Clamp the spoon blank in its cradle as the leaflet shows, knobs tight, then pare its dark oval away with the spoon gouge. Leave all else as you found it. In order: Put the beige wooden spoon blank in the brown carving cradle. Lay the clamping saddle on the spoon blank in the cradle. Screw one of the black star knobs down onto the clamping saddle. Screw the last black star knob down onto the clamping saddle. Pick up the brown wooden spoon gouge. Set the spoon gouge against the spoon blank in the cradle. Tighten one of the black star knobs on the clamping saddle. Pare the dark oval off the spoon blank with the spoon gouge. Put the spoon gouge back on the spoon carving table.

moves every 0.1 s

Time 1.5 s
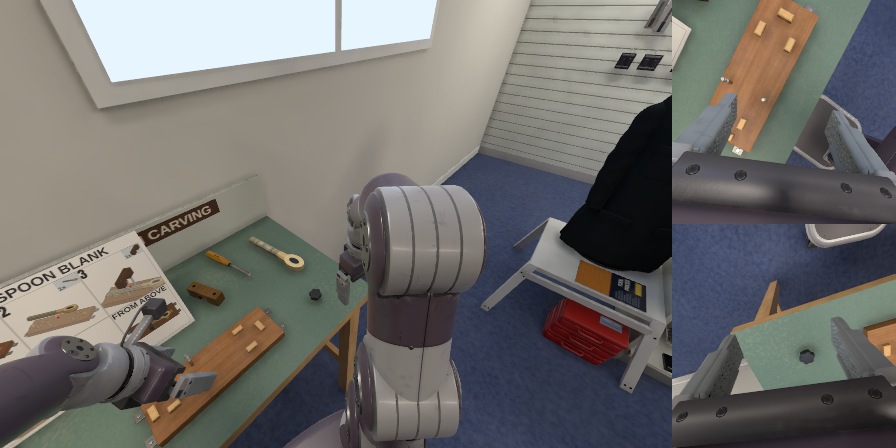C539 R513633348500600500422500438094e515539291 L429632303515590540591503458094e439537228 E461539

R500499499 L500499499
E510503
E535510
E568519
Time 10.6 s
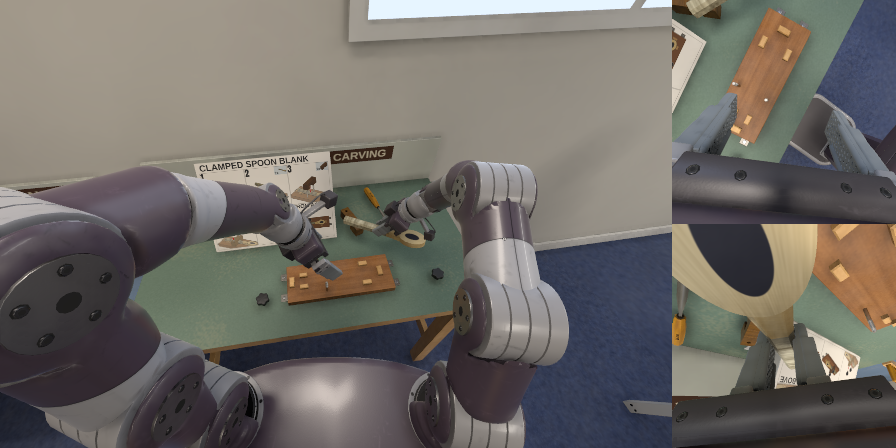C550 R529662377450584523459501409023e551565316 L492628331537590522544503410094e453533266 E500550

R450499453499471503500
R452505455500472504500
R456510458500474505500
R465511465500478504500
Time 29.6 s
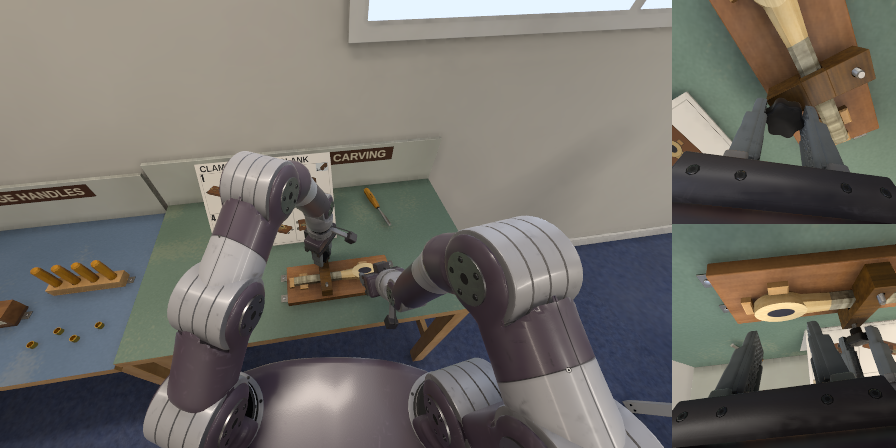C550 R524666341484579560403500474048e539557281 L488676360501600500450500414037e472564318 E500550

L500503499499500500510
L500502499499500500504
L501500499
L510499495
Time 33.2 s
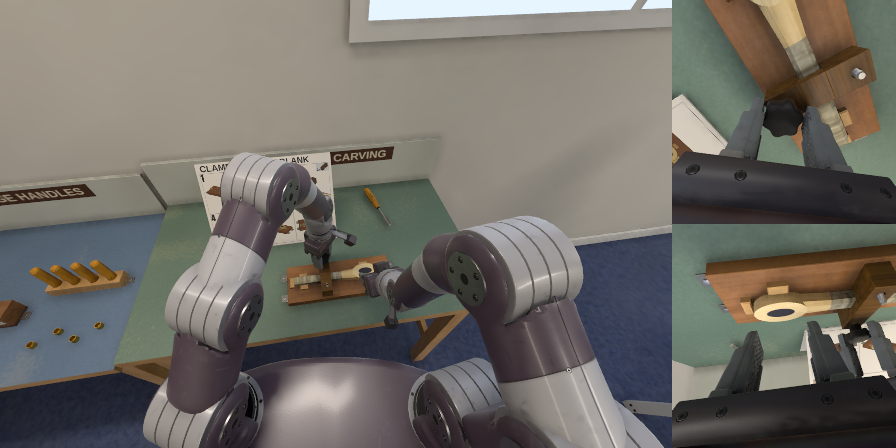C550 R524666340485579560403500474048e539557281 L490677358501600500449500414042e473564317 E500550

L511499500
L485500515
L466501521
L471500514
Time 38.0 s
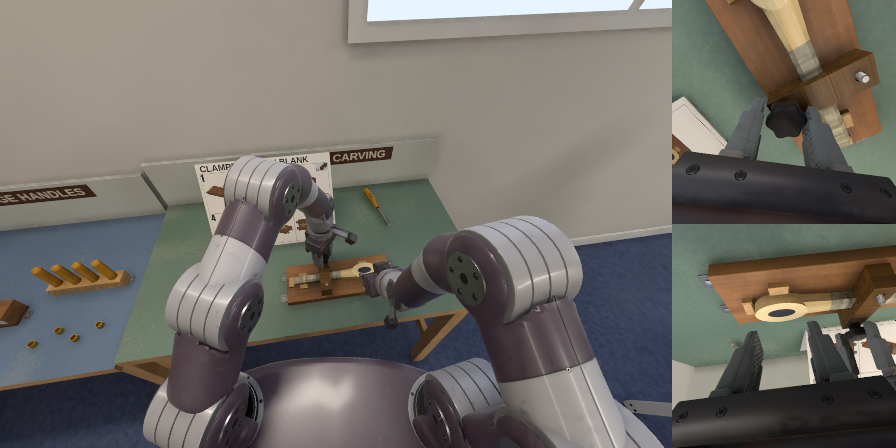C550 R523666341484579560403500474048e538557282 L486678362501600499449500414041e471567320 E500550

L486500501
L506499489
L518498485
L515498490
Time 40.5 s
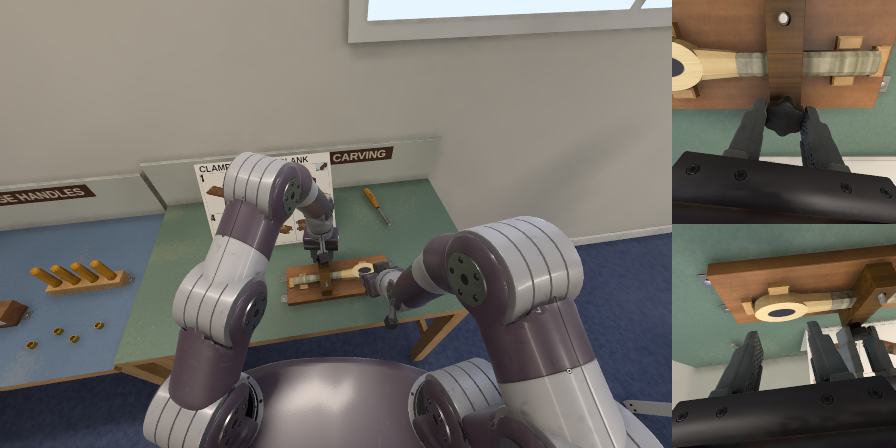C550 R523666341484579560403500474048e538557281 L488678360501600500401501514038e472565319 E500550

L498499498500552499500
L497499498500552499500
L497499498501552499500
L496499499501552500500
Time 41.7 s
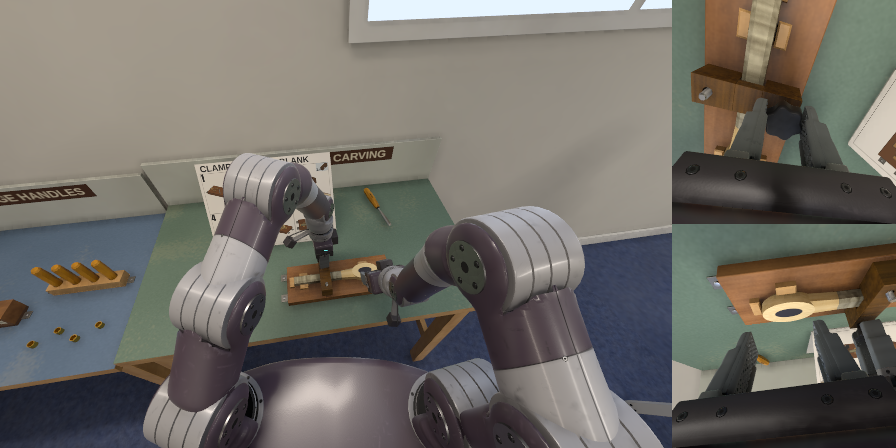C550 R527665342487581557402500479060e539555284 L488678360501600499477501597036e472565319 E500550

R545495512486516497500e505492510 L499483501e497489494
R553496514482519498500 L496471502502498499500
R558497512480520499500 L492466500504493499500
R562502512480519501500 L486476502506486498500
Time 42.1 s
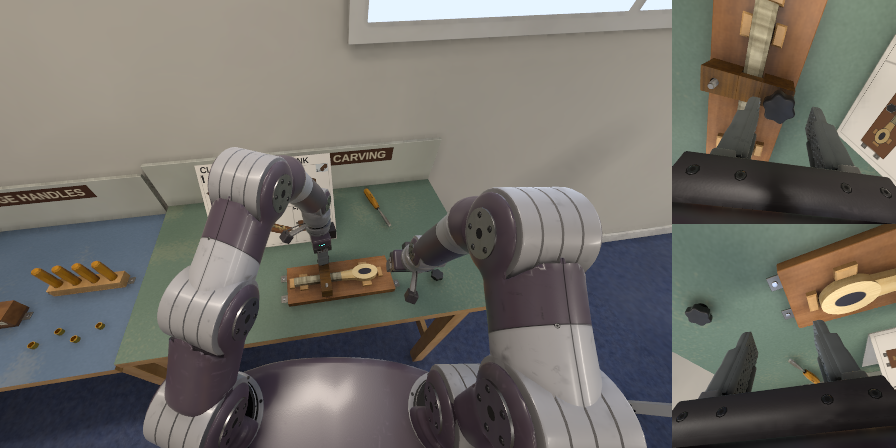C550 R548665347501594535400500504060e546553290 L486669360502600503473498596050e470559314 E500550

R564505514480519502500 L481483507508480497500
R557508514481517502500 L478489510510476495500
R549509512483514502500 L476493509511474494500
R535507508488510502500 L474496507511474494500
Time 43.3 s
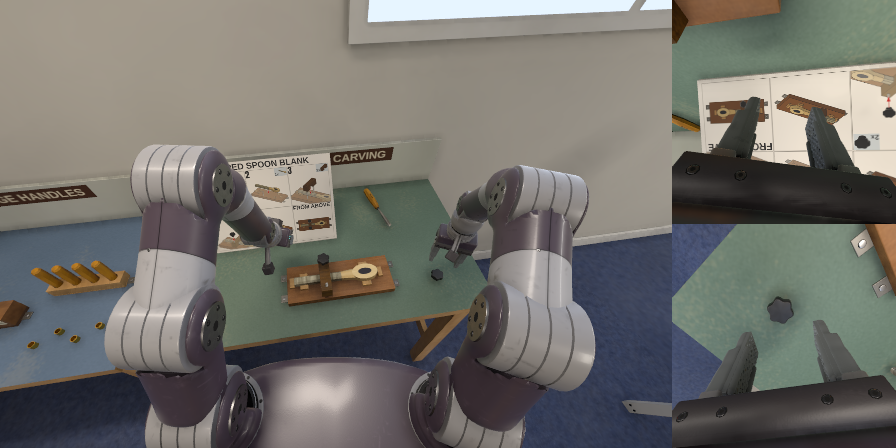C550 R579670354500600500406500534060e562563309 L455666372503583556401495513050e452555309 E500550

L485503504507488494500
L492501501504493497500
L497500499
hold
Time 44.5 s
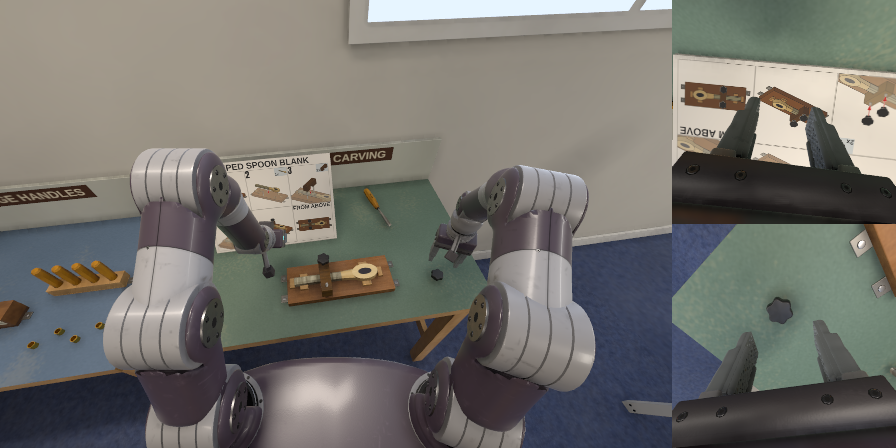C550 R579670354500600500406500534060e562563308 L451667374501579561400500501050e451557311 E500550

R501517497
R502528497
R502534497
R501533497
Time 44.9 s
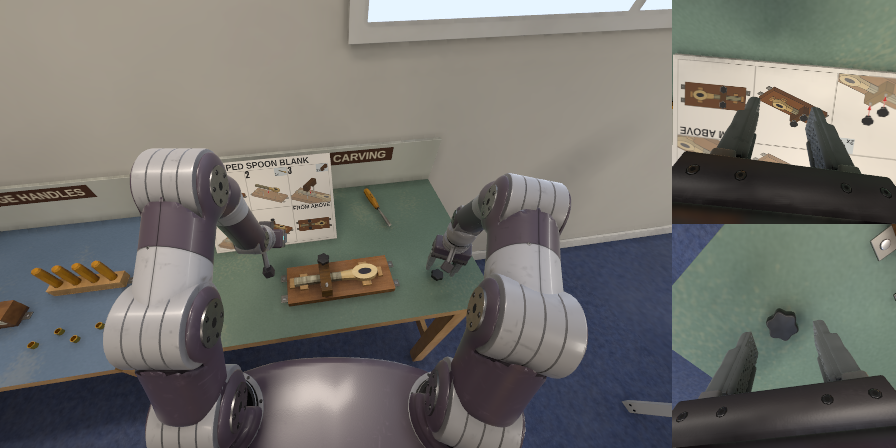C550 R580683353500600500406500534060e564570313 L451667373501579561400500501050e451557311 E500550

R500528497
R500520498
R500512499
R500505499
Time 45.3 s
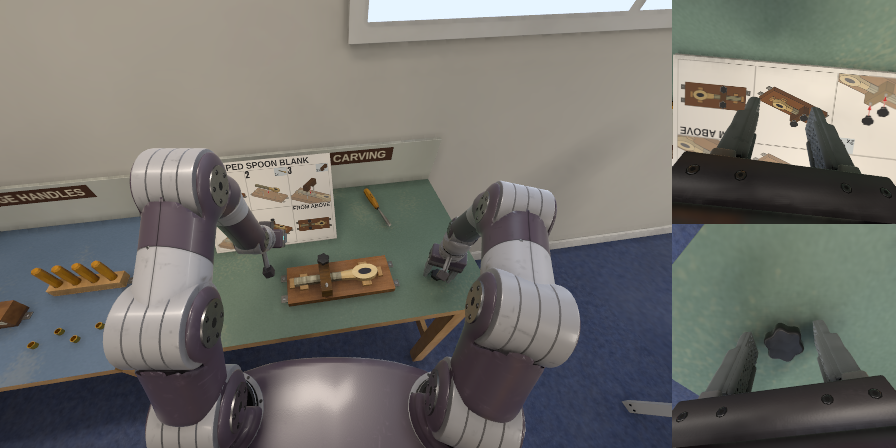C550 R580691353500600500406500534060e566577316 L451667373501579561400500501050e451557311 E500550

hold
hold
hold
R499499499500501500460 L492498499500498500500
R499498499500501500460 L482496498500495500500
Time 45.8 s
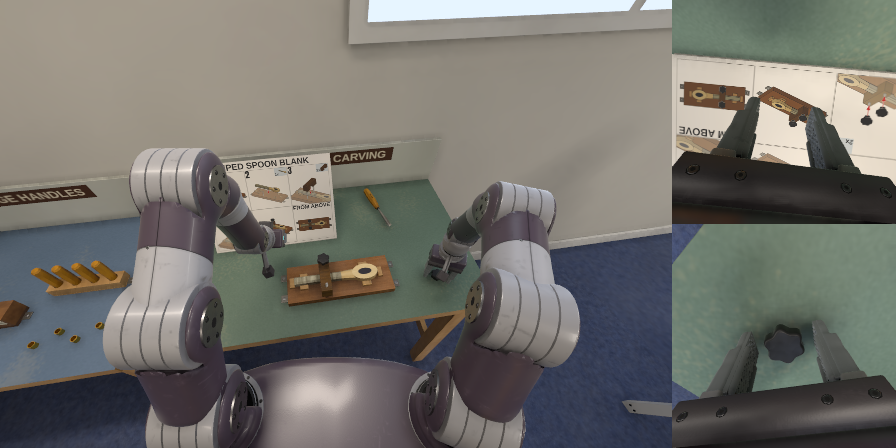C550 R580691353500600500406500535045e566577316 L450667373500579561400500500050e450557311 E500550

R499492499500500500460 L468496495500492500500
R498485499500498500490 L456497493500489500500
R492478498500494500490 L450499493500488500500
R484474497500488500490 L451501494500488501500
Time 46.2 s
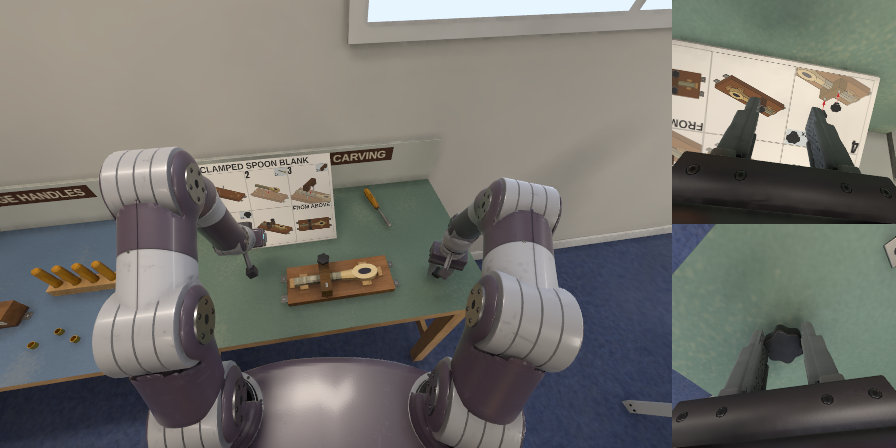C550 R578686353500600500405500531037e564573314 L433666372492579561401501485050e442556309 E500550

R474475495500481500500 L462503495500490501500
R466478494500475500500 L476503496500493500500
R463481494499472500500 L488501497
R461482493499470500500
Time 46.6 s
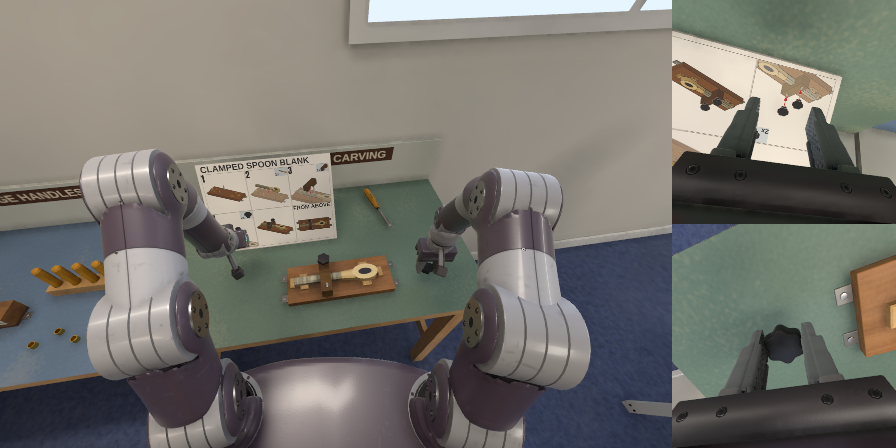C550 R565676351501600500400501497037e556564310 L422667370485579559403501475050e437557309 E500550

R462483493500470501500
R462484493500470501500
R462485493499470501500
R462486493499470500500
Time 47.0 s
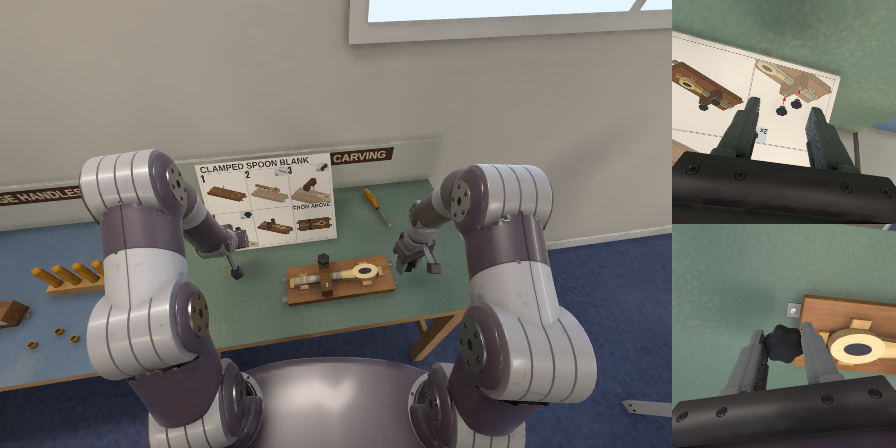C550 R548669348501600500412501453037e546558305 L422667370485579559403500475050e437557309 E500550

R463487493500470500500
R463488493500470501500
R463488493500470501500
R463489493500470501500
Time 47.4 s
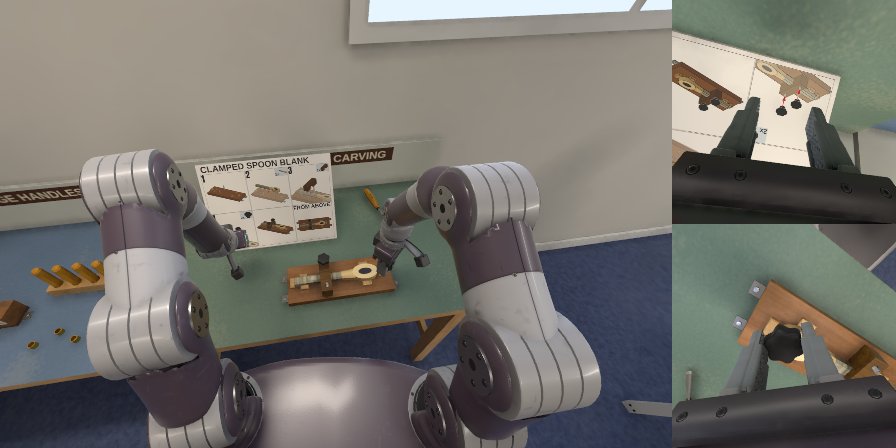C550 R532664346501600501441501420037e538555300 L422667370485579559403500475050e437557309 E500550

R463491493499469501500
R463493494499470500500
R462495494500470500500
R462497493500469501500
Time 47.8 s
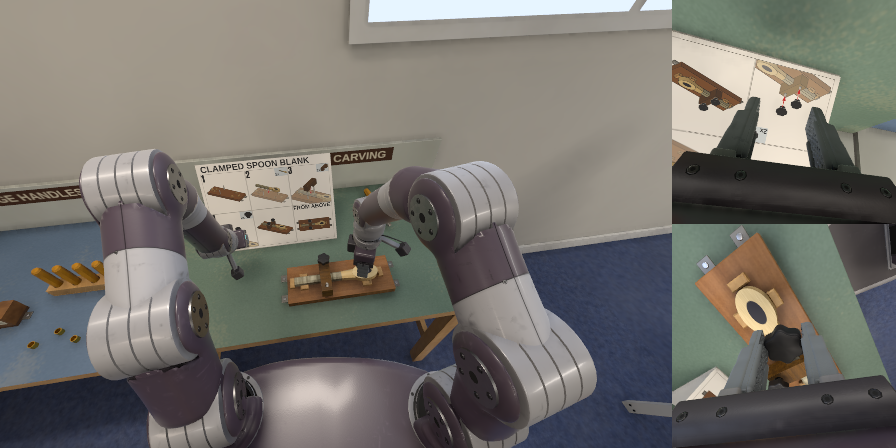C550 R516661343502600500482500402037e531554298 L422667370485579559403500475050e438557309 E500550

R462499493500470501500
R462502493500470501500
R462504493500471501500
R464505493500472501500
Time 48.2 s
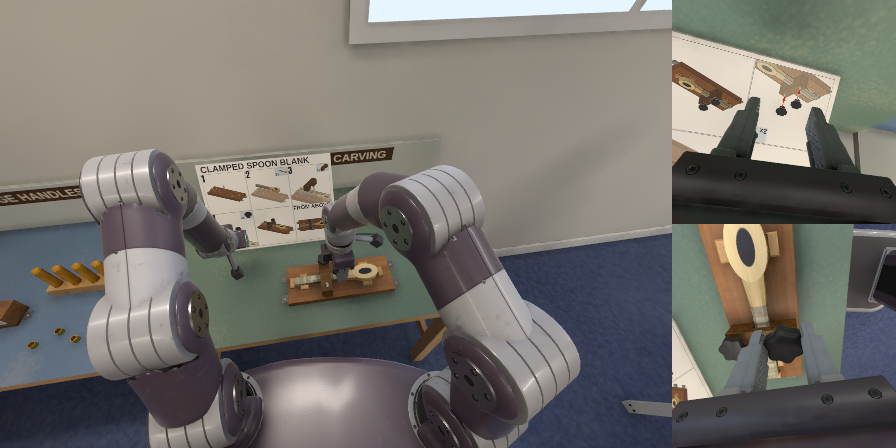C550 R500662341501600500526500403037e523556298 L422667370485579559403500475050e438557309 E500550

R471505494500477501500
R480504496500484501500
R490502498500492500500
hold
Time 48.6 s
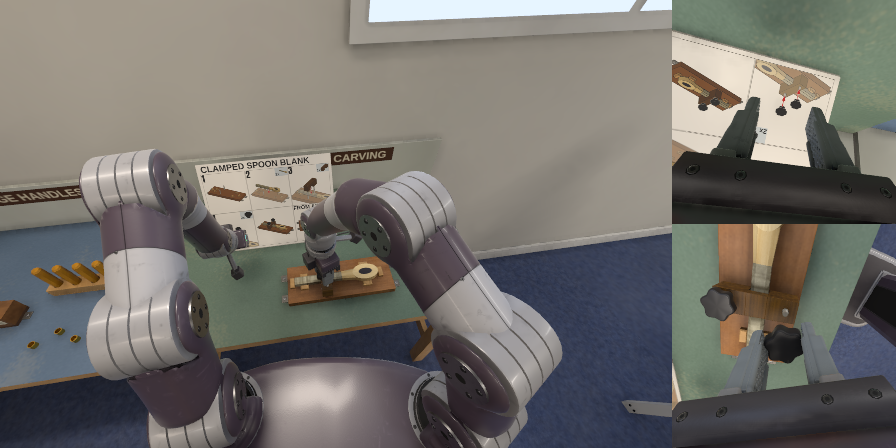C550 R491664339501600500549500413037e518558298 L422667370485579559403500475050e438557309 E500550

hold
R501499499500500501500
hold
hold
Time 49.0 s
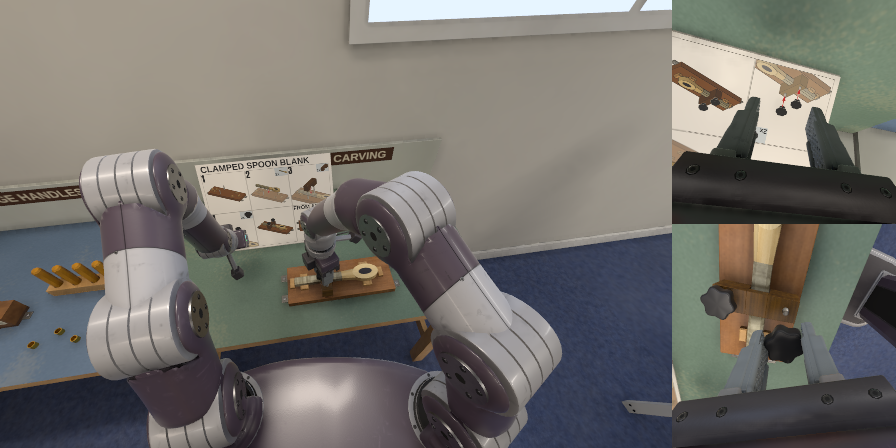C550 R490664339500600500550500413037e518558298 L422667370485579559403500475050e438557309 E500550

hold
hold
hold
R502500499
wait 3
R502503499
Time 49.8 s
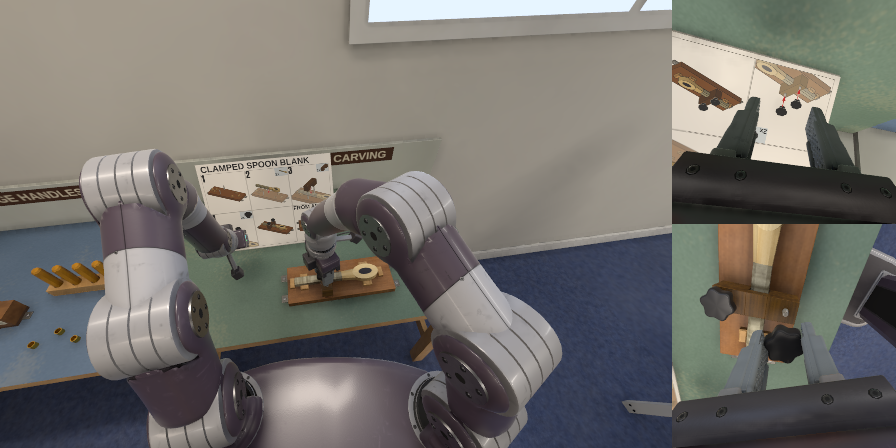C550 R491664339500600500550500413037e518558298 L422667370485579559403500475050e438557309 E500550

R504507500
R506513500499500499500
R506516500
R504513500
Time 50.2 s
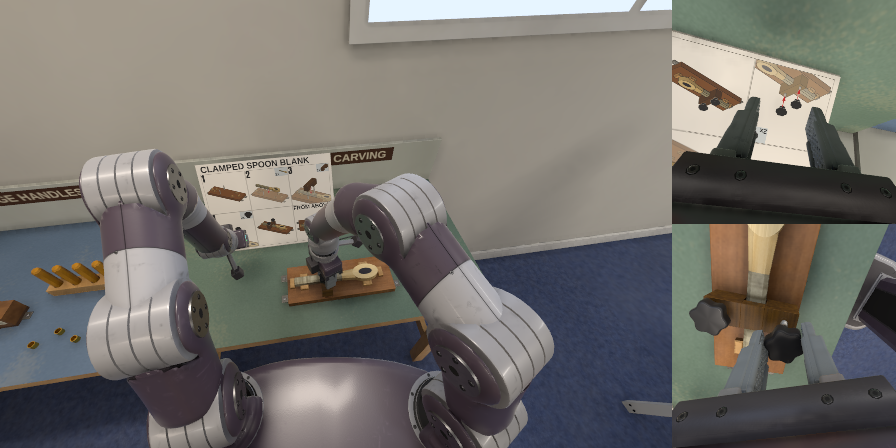C550 R493670340501600499549498413037e517561301 L422667370485579559403500475050e438557309 E500550

R503510499
R502507498
R501505499
R501504499
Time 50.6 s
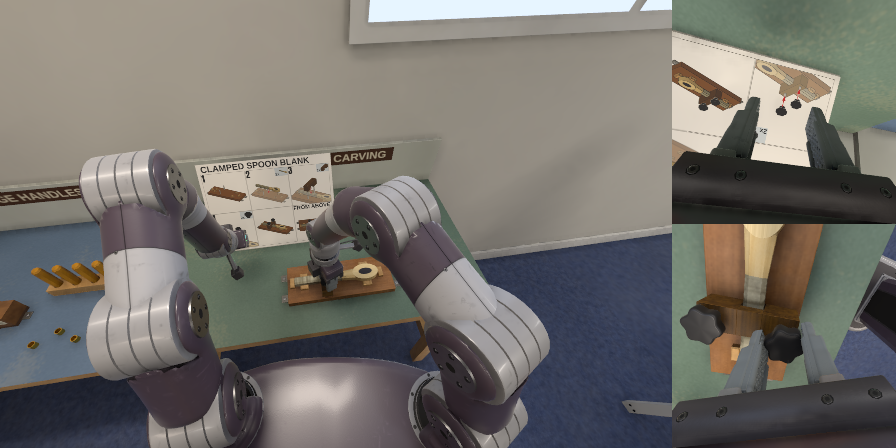C550 R493673340501600499550499413037e516563302 L422667370485579559403500475050e438557309 E500550

R501503499
hold
hold
L502498499
hold
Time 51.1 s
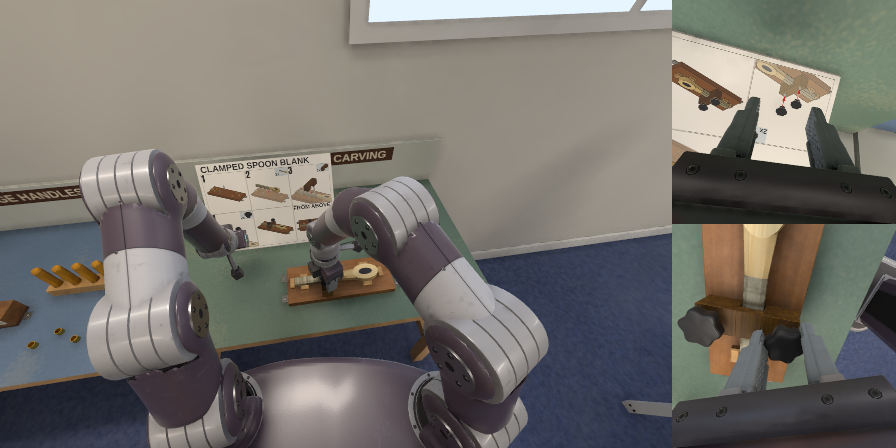C550 R493674339501600499550499413037e516564303 L422667370485579559403500475050e438557309 E500550

L501499499
R501501499
R501502499500500500510
R501501499500500500504
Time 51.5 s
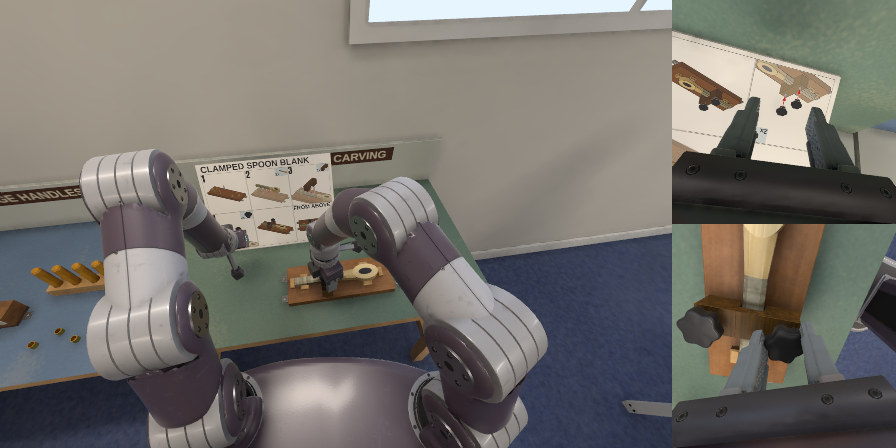C550 R493675340501600499550499413045e516564303 L422667370485579559403500475050e438557309 E500550

R501500499
hold
R502499500
R509499507
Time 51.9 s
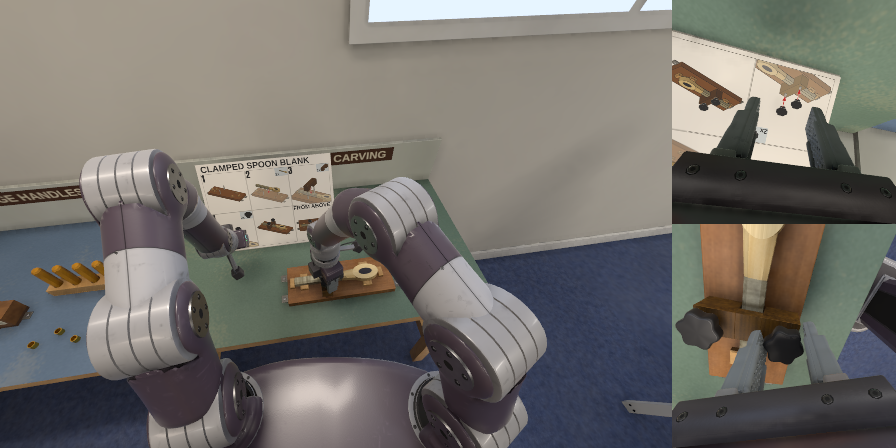C550 R494675340501600499550499413041e516564303 L422667370485579559403500475050e438557309 E500550

R513499511
R493500498
R472499484
R476499481
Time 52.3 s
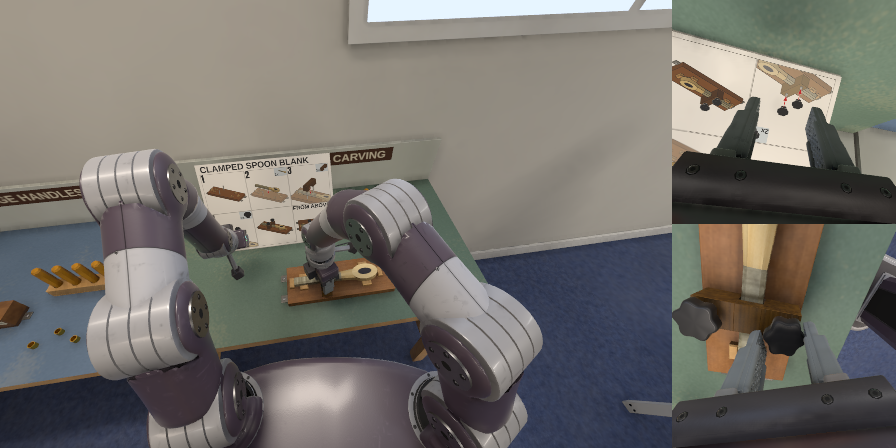C550 R489675338501600499550499413041e514565303 L422667370485579559403500475050e437557309 E500550

R496499488
R521500504
R536499517
R528500516
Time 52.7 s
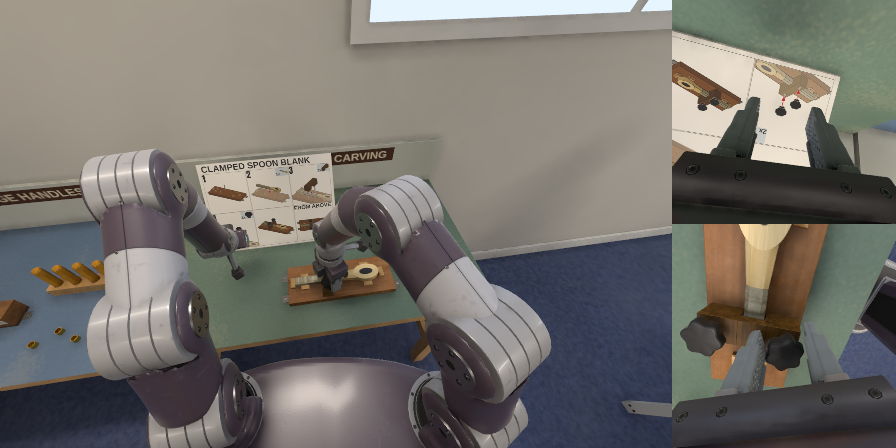C550 R498675341501600499550499413041e518564303 L422667370485579559403500475050e438557309 E500550

R506500508
R479499493
R465499480
R476499481
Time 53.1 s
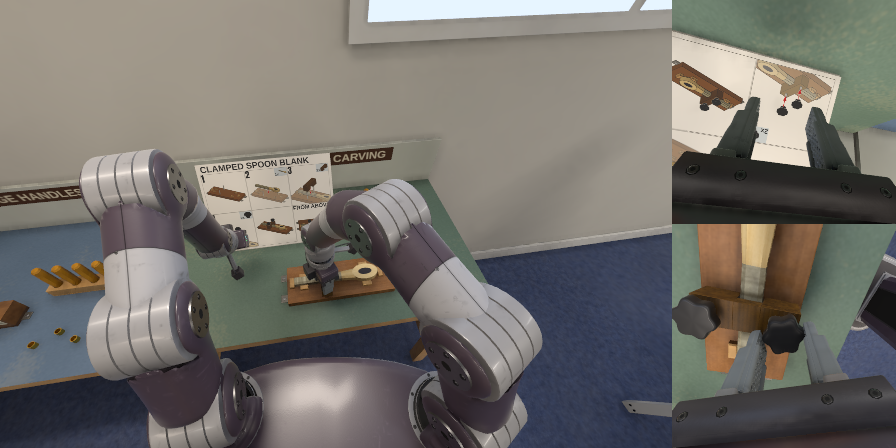C550 R489675338502600499550499413041e514565303 L422667370485579559403500475050e438557309 E500550

R497499489
R522500505
R537499518
R528499516
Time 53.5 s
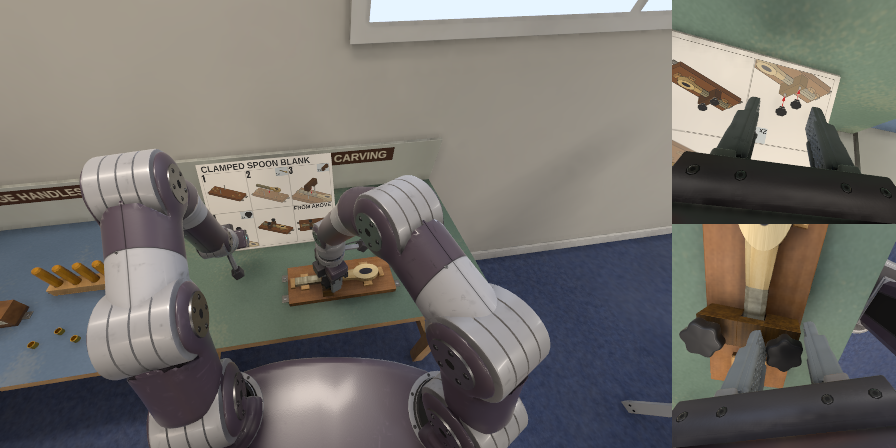C550 R498675341501600499550499413041e518564303 L422667370485579559403500475050e438557309 E500550

R506499508
R480499494
R465500481
R476500481
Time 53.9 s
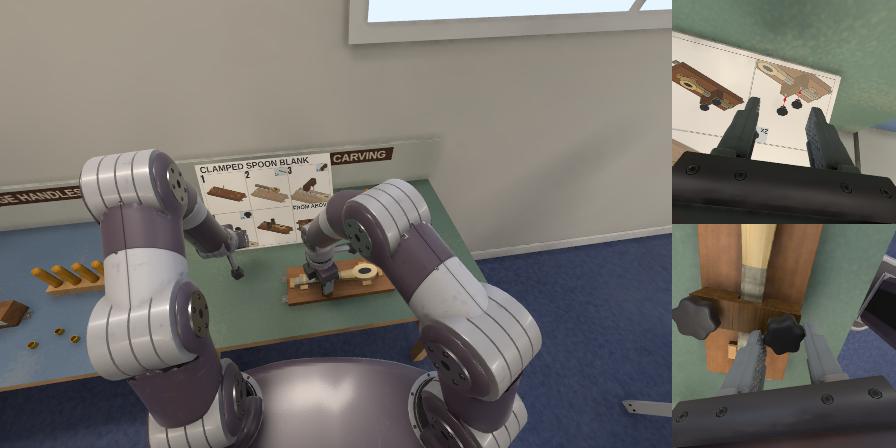C550 R489675338502600499550499413041e514565303 L422667370485579559403500475050e438557309 E500550

R497499489
R522499505
R536499517
R527499516
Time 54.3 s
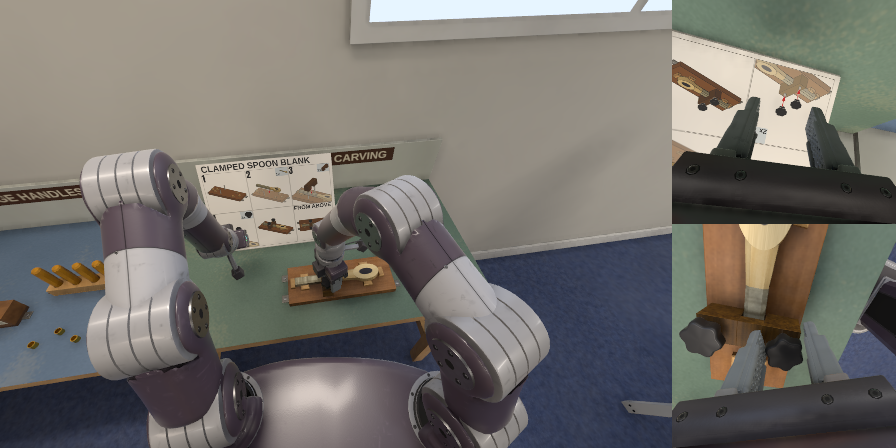C550 R497675341501600499550499413041e518564303 L422667370485579559403500475050e438557309 E500550

R506500508
R480499494
R466499481
R476499481
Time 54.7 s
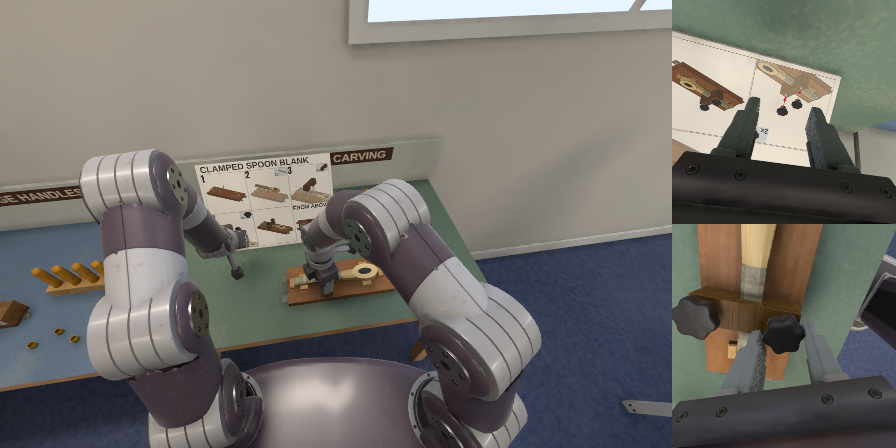C550 R489675338502600499550499413041e514565303 L422667370485579559403500475050e438557309 E500550

R497499489
R522500505
R536499518
R528499516
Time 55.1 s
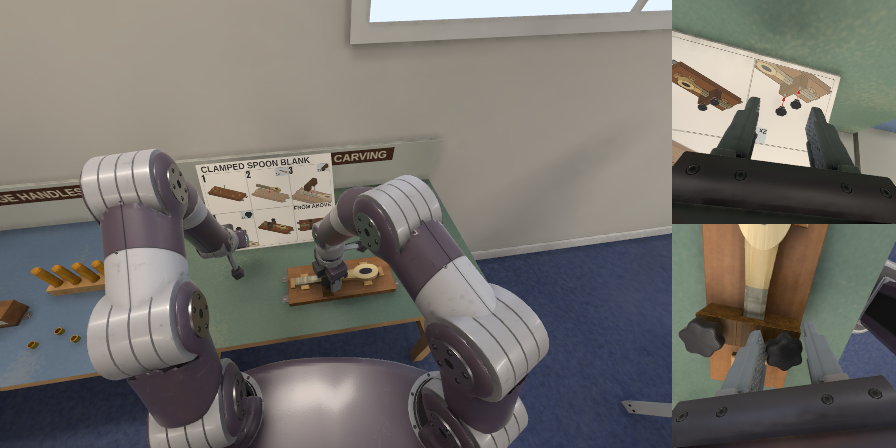C550 R497675341501600499550499413041e518564303 L422667370485579559403500475050e438557309 E500550

R507499508
R480499494
R465500481
R476500481
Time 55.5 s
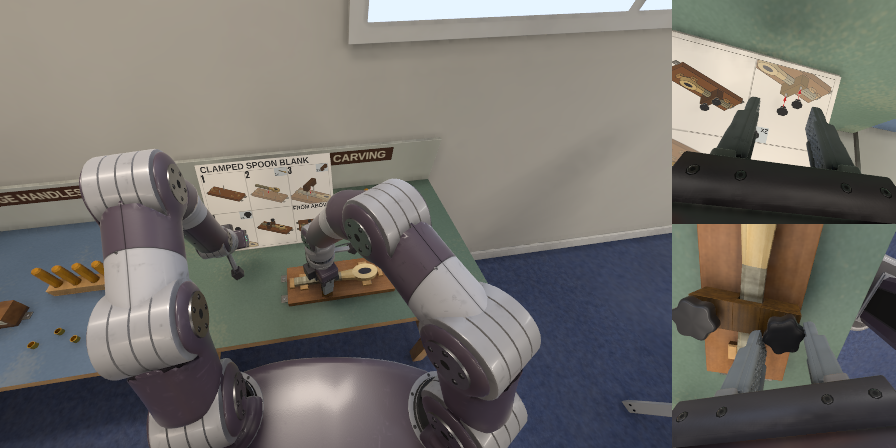C550 R489675338502600499550499413041e514565303 L422667370485579559403500475050e438557309 E500550

R497499489
R522499505
R536499518
R528499516
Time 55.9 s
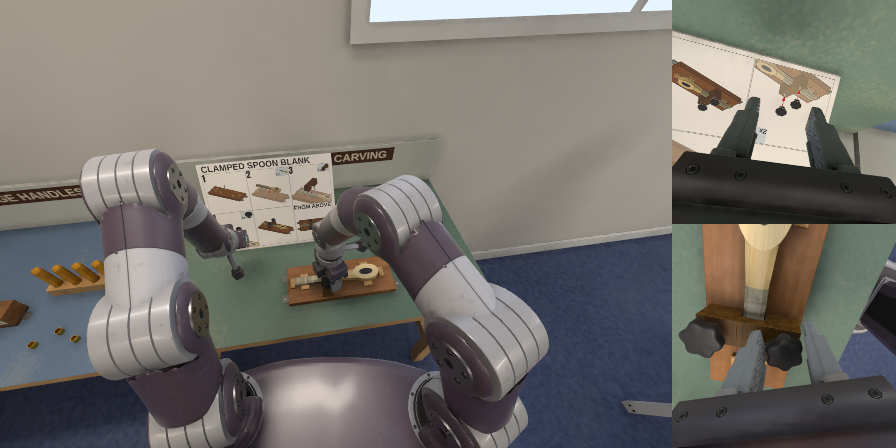C550 R497675341501600499550499413041e518564304 L422667370485579559403500475050e438557309 E500550

R506499508
R480499494
R465500482
R473500485
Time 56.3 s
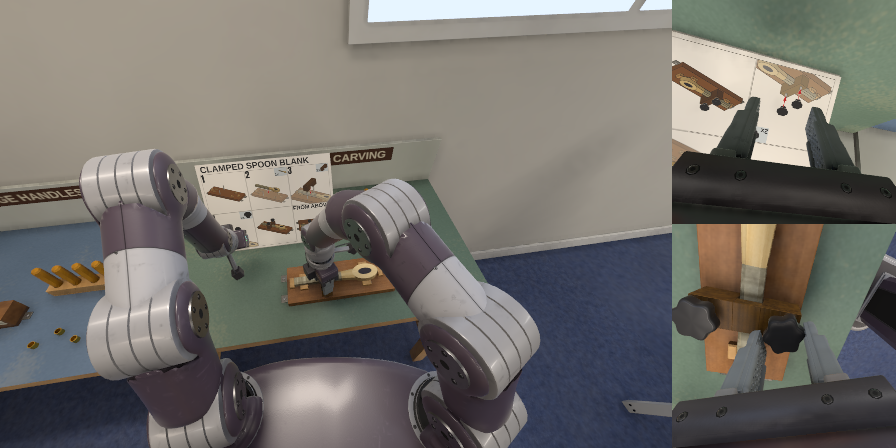C550 R488676338502600499550498413041e514565303 L422667370485579559403500475050e438557309 E500550

hold
hold
hold
R504499496
